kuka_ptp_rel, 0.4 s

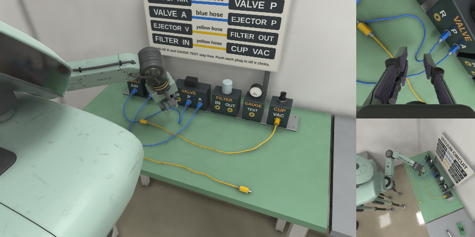R joints -74 108 74 126 -92 -80 -108, 685 52 96, 41 5 -91, 72 -63 29, 29. Torso joints 556. Base. Camera 5 -347 699, 67 37 -65, 43 -90 -6

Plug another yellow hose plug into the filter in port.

PTP_REL {A1 -6.51, A2 0.13, A3 -1.29, A4 2.69, A5 -0.77, A6 -0.76, A7 -12.19}
